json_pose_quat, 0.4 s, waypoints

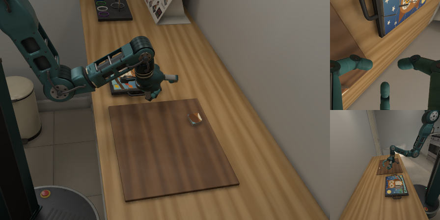R 430 306 97, 25 77 -59, 23 55 80, 51, tips 0 -33 138, 30 17 139, -30 17 139. Base. Camera 654 -712 809, -16 76 -63, 96 25 7
{"arm": {"position": [0.430, 0.306, 0.097], "rotation": [0.058, 0.163, 0.878, 0.447], "gripper": 0.051, "thumb": [0.000, -0.033, 0.138], "index": [0.030, 0.017, 0.139], "middle": [-0.030, 0.017, 0.139]}, "base": [0.000, 0.000, 0.000]}

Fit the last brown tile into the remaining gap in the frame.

{"arm": {"position": [0.477, 0.291, 0.094], "rotation": [0.094, 0.544, 0.731, 0.400], "gripper": 0.052, "index": [0.029, 0.017, 0.139]}}
